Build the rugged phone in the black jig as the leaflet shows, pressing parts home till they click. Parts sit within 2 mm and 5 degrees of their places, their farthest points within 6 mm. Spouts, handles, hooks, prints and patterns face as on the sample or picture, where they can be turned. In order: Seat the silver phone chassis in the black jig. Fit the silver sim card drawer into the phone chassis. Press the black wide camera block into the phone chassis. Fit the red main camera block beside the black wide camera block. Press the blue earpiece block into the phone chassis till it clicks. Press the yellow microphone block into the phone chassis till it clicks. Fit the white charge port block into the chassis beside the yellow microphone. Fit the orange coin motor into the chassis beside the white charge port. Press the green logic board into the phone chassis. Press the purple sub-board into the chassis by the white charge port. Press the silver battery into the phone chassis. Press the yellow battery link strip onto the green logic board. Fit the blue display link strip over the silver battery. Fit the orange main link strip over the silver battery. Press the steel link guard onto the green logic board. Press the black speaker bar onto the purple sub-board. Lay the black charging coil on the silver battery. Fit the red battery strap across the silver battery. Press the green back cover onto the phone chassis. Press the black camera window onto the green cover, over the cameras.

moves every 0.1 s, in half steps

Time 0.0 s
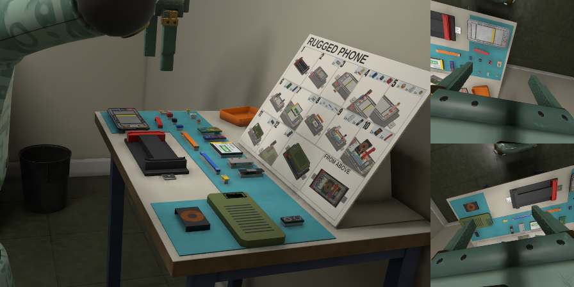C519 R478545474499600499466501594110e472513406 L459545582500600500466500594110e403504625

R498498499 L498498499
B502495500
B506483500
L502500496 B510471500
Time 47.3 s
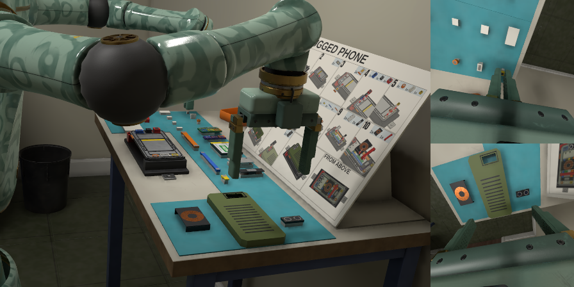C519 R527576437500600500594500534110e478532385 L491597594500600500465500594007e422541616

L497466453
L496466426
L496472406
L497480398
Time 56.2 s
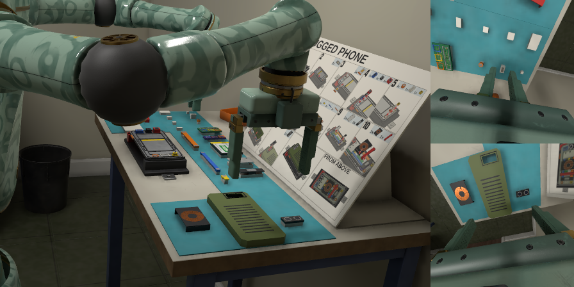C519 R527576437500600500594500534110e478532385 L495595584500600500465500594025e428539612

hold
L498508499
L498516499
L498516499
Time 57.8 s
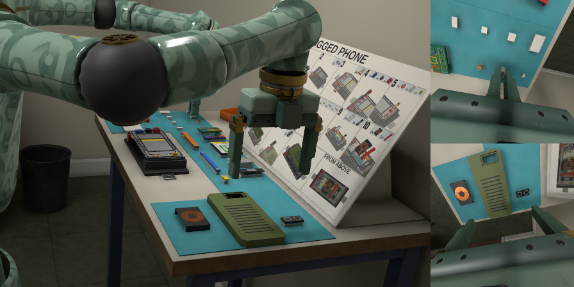C519 R527576437500600500594500534110e478532385 L495597584500600500465500594008e428540612

L495468472
L491466446
L490468423
L488474409
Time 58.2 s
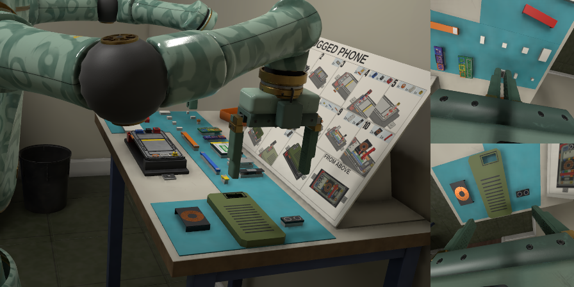C519 R527576437500600500594500534110e478532385 L493591571500600501464499593008e431536609

L487482405500500500500
L488486403e533490464
L486488402
L486492402
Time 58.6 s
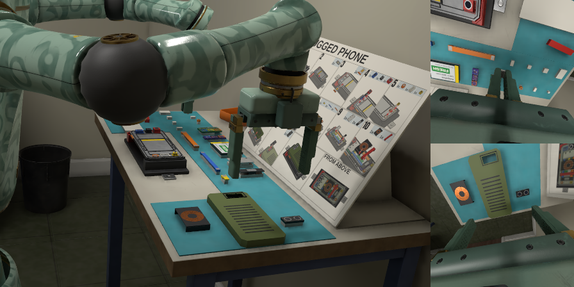C519 R527576437500600500594500534110e478532385 L491588549500600501464499593008e438532601

L486494402
L486496402
L488496403
L488498403
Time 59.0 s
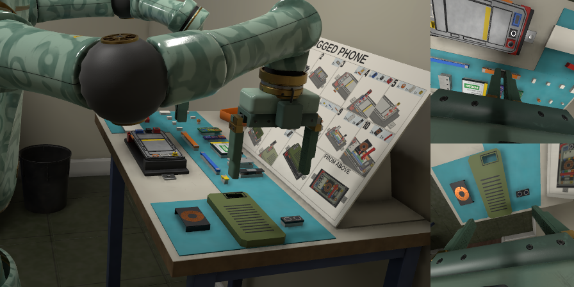C519 R527576437500600500594500534110e478532385 L489587531500600501464499593008e447529589

L486500402e534500434
L486502404
L487504405
L487504405
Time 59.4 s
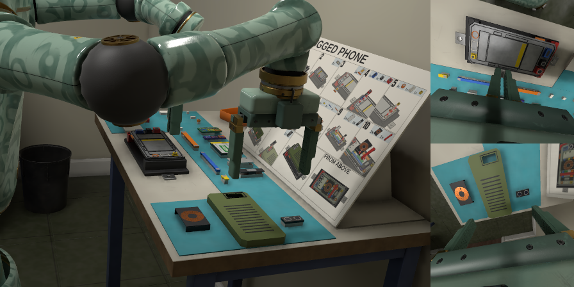C519 R527576437500600500594500534110e478532385 L486588507500600501464499593008e453528574

L487508407
L490510423
L494510449
L496508474
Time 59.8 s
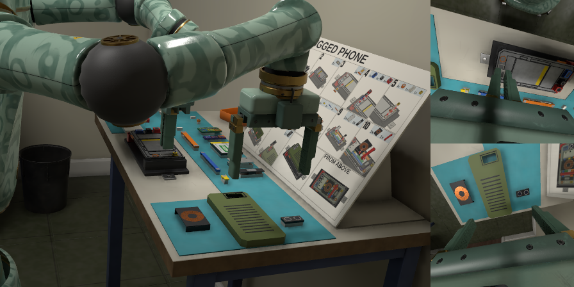C519 R527576437500600500594500534110e478532385 L484590493500600501465499594008e456529560

L498502490
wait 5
L497500501
hold
hold
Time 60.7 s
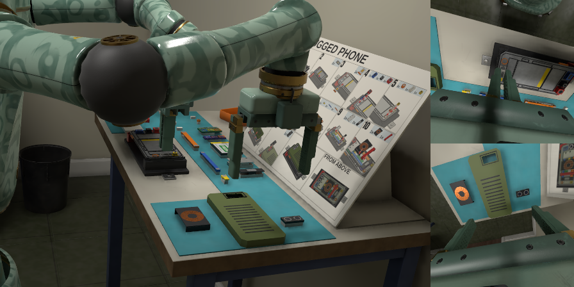C519 R527576437500600500594500534110e478532385 L484591492500600500465500594008e457529559

hold
L499506502
L499512502499500502500
L498514499
L498512499
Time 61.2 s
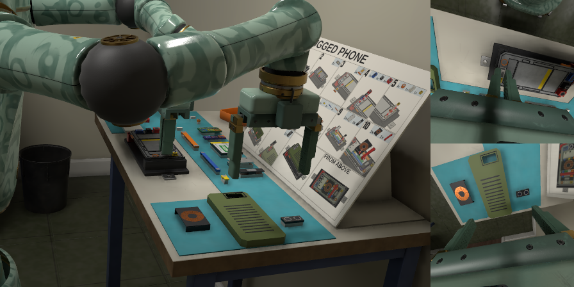C519 R527576437500600500594500534110e478532385 L484593492499600500465500594008e457531559

L498510499
L500510500
L500514500
L499518502
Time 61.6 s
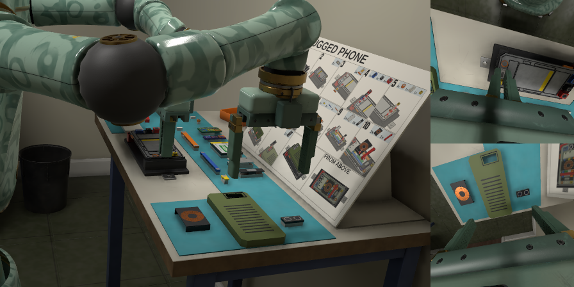C519 R527576437500600500594500534110e478532385 L484594492499600500465500593008e457531559

L499524502
L499528502
hold
hold
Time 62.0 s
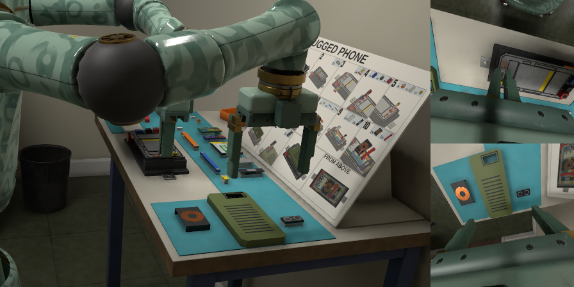C519 R526576437500600500594500534110e478532385 L484594492500600500465500594008e457532559

L499514502
L499504502501500503510e500508500
L499502502499500502507
L498502499
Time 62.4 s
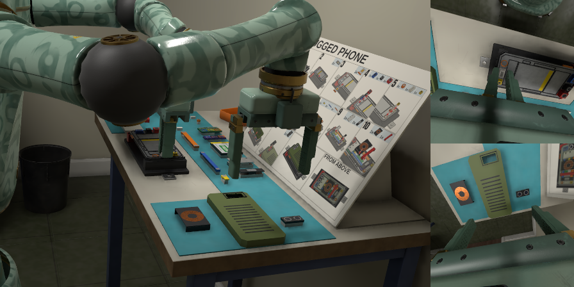C519 R527576437500600500594500534110e478532385 L484594493499600500465500594015e457532559

hold
L498500499
L498488499
L499476502
L503472523
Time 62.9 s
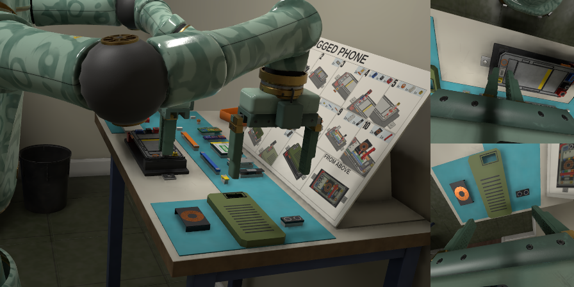C519 R527576437500600500594500534110e478532385 L484591493499600500465500594015e457531560

L508478547500500500510
L513486574
L516490588
L517494595
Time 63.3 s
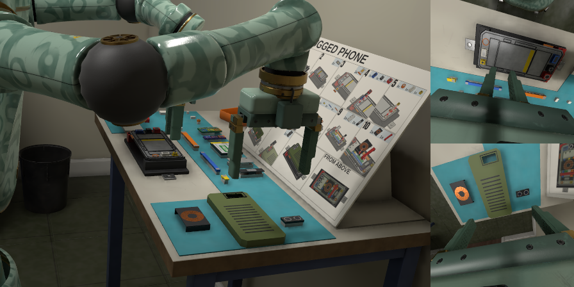C519 R527576437500600500594500534110e478532385 L487588507499600499465500594025e454529572

L516498597503500499500
L516502597e475512567
L517502595e472516564
L517504595
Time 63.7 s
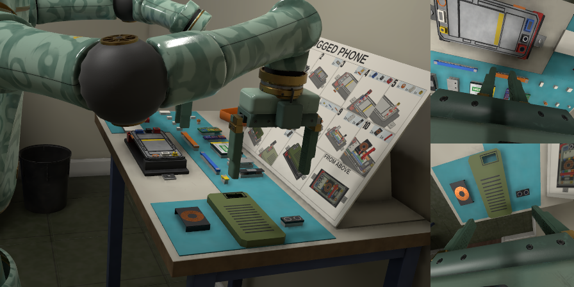C519 R527576437500600500594500534110e478532385 L490588528500600500465500594025e448531587

L517504595
L517506595
L517508595
L517510595
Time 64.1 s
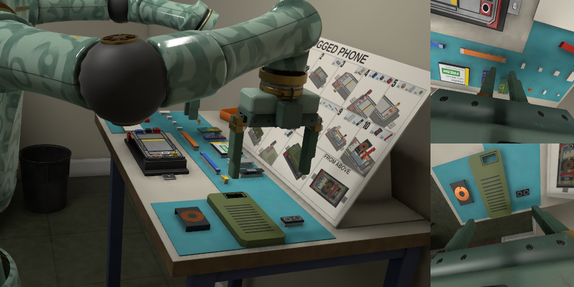C519 R527576437500600500594500534110e478532385 L494590549499600500465500594025e441533598

L517512595
L516516592501500498500
L513518584
L510516561
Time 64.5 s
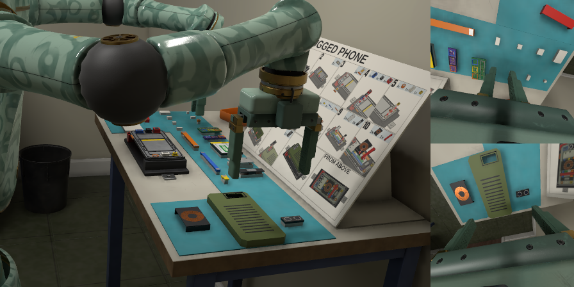C519 R527576437500600500594500534110e478532385 L498593569500600500465500594025e435537605

L506512536
L502506514
L500502504
hold
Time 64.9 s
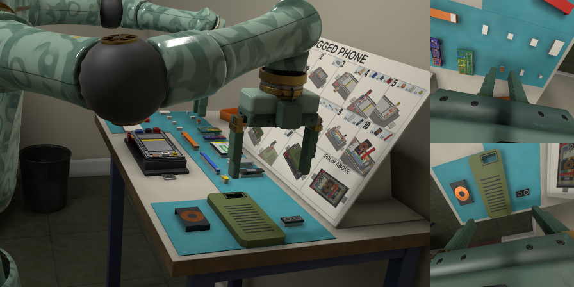C519 R527576437500600500594500534110e478532385 L499595573500600500465500594025e434539606

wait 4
L499498497
hold
hold
hold
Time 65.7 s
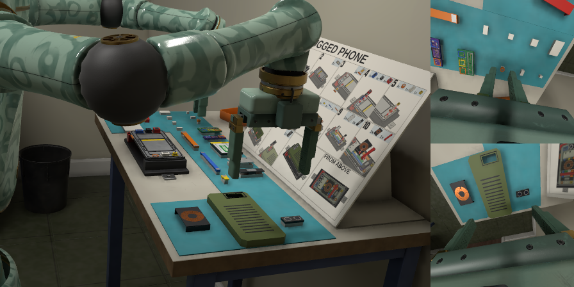C519 R527576437500600500594500534110e478532385 L499595573500600501465500594025e434538606

L500508500
L500514500
L498516499
L498512499
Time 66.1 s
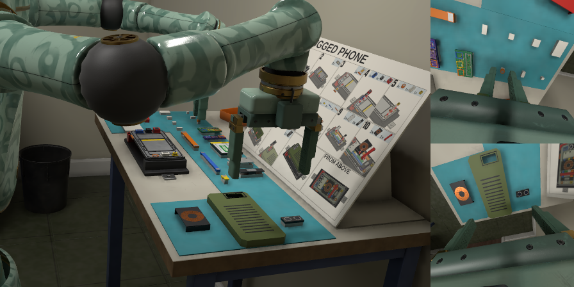C519 R527576437500600500594500534110e478532385 L499597573500600501465499594025e434540606

L497510501
L499506502
hold
hold
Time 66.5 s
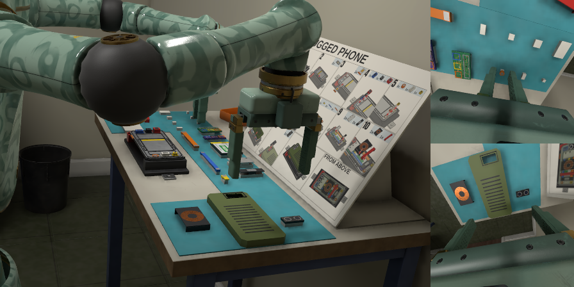C519 R527576437500600500594500534110e478532385 L499599573500600501465500594025e434541606

L498498499500500500475
hold
hold
hold
hold
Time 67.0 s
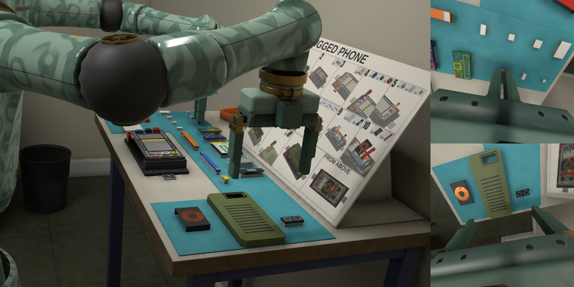C519 R527576437500600500594500534110e478532385 L499599573500600501465500594007e434541606

L498490499
L498480495
L494470480
L490464458
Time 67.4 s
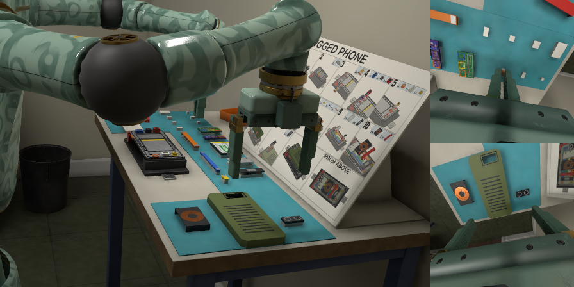C519 R527576437500600500594500534110e478532385 L498595572500600500465500594007e435539606

L483466434
L479472414
L475478404e527484468
L474482401
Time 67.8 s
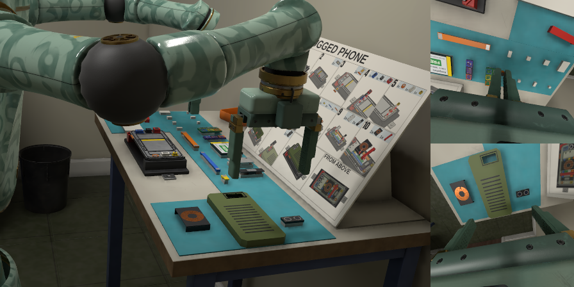C519 R527576437500600500594500534110e478532385 L495590557500600501465499593007e439534601

L476488402
L476492400
L475494399
L475496399
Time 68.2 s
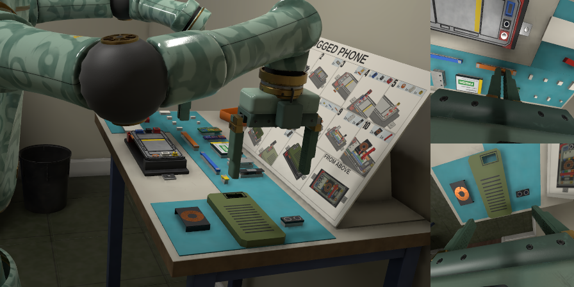C519 R527576437500600500594500534110e478532385 L489587533500600501464499593007e446530590

L476496402
L476500402e529496434
L476502402e527500429
L476504402e524500425
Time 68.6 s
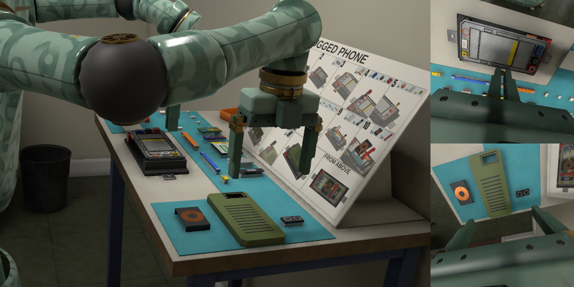C519 R527576437500600500594500534110e478532385 L484587511500600501465499594007e453528576

L475508404
L477510409
L483510434
L491510461
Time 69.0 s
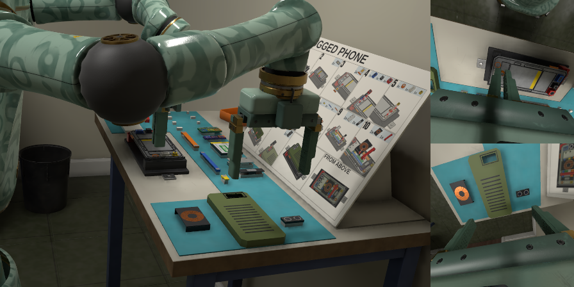C519 R527576437500600500594500534110e478532385 L480590493500600501465499594007e456528560

L496506485
L497500497
L498498499
hold
hold
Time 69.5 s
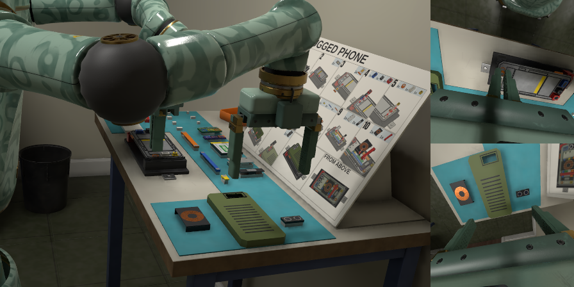C519 R527576437500600500594500534110e478532385 L479590490500600500465500594007e456529559

L499506502
L499512502501500498500
L499514502
L498512499
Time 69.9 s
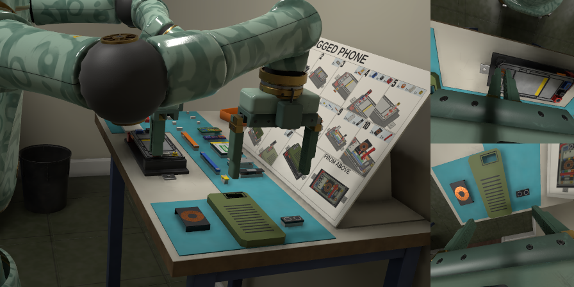C519 R527576437500600500594500534110e478532385 L479593491501600501465500594007e457530559

L498510499
L500510500
L500516500
L500520500
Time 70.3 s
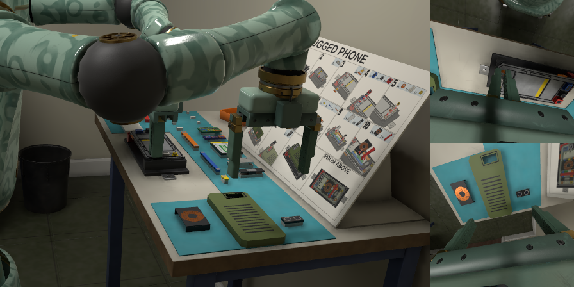C519 R527576437500600500594500534110e478532385 L479593491501600501465500594007e457530559

L500524500
L500528500
hold
L500528500500500500500
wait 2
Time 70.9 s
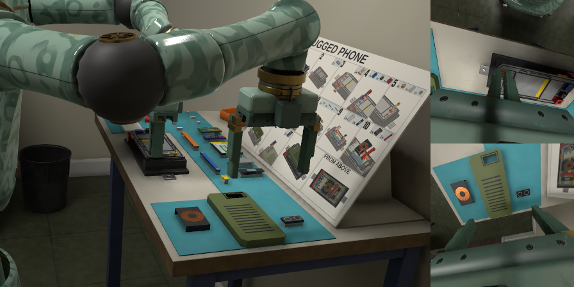C519 R526576437500600500594500534110e478532385 L479594491502600500465500594007e457531559

L500514500
L500504500500500500510
L500502500500500500508
hold
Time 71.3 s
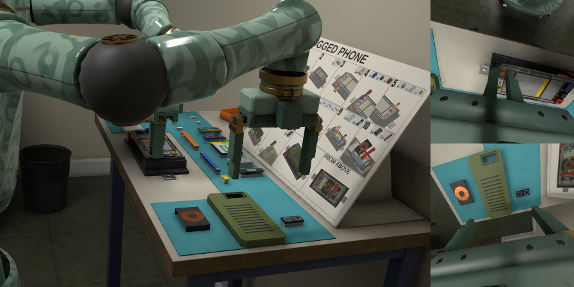C519 R527576437500600500594500534110e478532385 L479594491501600501465500594015e457530559

hold
L498500499
L498488499
L500476504500502500500
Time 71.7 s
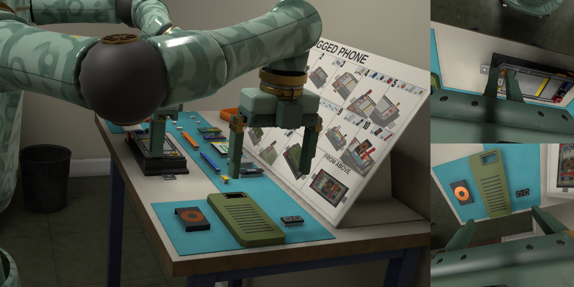C519 R527576437500600500594500534110e478532385 L479592490501600501465500594015e457530559

L507472523500514500500
L517478545500528500540e496508540
L527484567500542500540
L534492583499552502540
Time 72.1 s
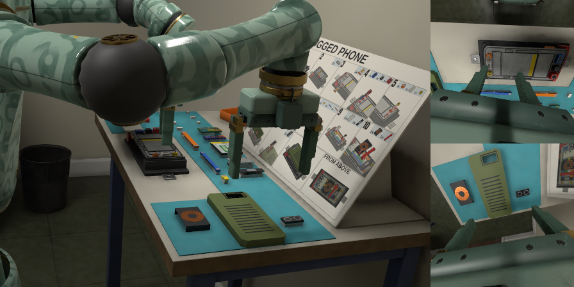C519 R527576437500600500594500534110e478532385 L484588502501600500489500599066e455530567

L536496588500554500515
L536500588500554500500
L536502588502554501500
L537506590502554501500
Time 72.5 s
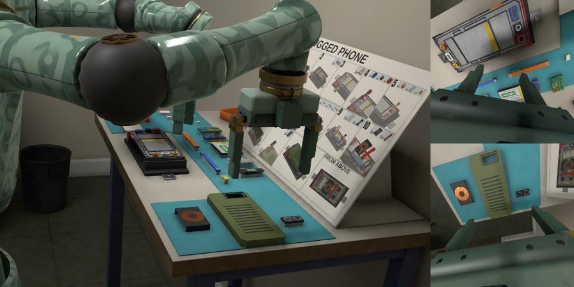C519 R527576437500600500594500534110e478532385 L492588521500600499529501596070e452536580

L535508590502556501500
L535508590501556498500e482538536
L536510588501554498500e479540532
L536514588500554500500
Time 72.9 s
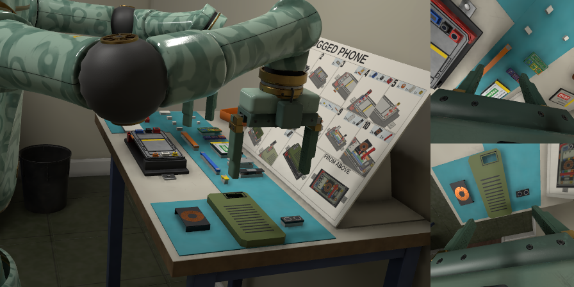C519 R527576437500600500594500534110e478532385 L500590541500600499565500576070e447544589

L535516585503556499500
L531520577503554499500
L521518555503546499500
L512514532501536498500
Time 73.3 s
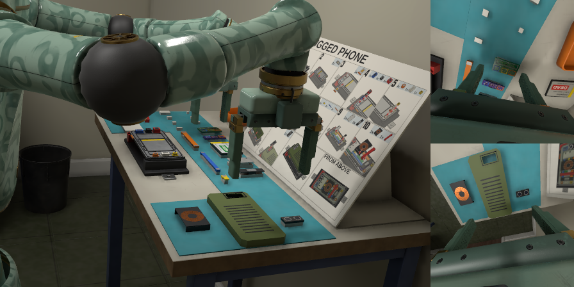C519 R527576437500600500594500534110e478532385 L505594555500600500588500547070e444550592

L505508513501520498500
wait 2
L498498499500500500500
hold
L500500500
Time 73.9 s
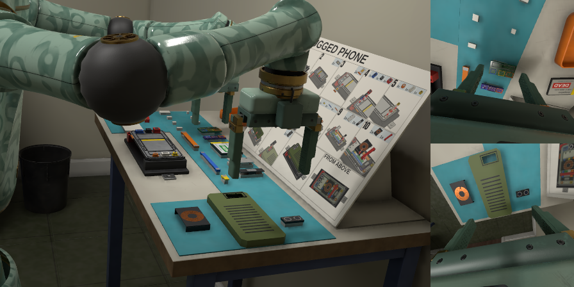C519 R527576437500600500594500534110e478532385 L506595556500600500591500542070e444552592

L501506498
L499514497
L498516499
L500514500
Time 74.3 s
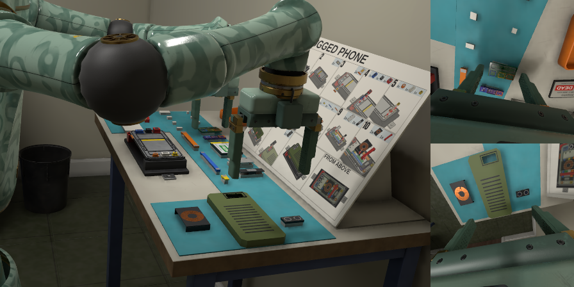C519 R527576437500600500594500534110e478532385 L506598556500600500591500542070e444553591

L500508500
L498504499
hold
hold
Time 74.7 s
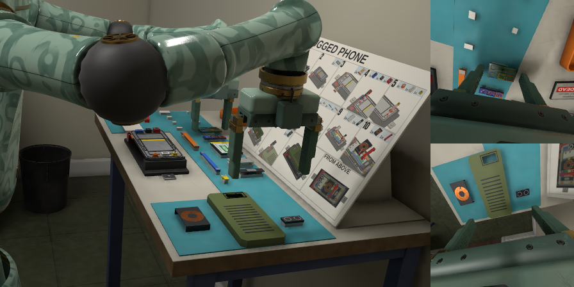C519 R527576437500600500594500534110e478532385 L506599556500600500591500542070e444554591

L499500502500500500460
L500500500500500500460
L498498499500500500460
L498498499500500500490
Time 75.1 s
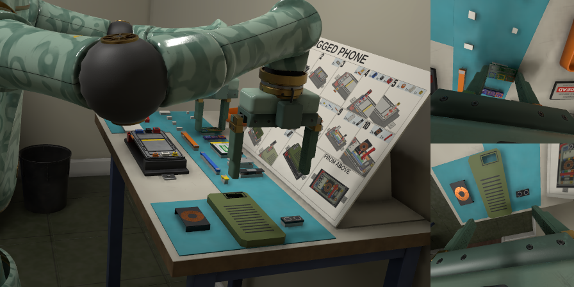C519 R527576437500600500594500534110e478532385 L506599556500600500591500542053e444554591

L499498502500500500490
L500490500500500500490
L497480497
L488466488
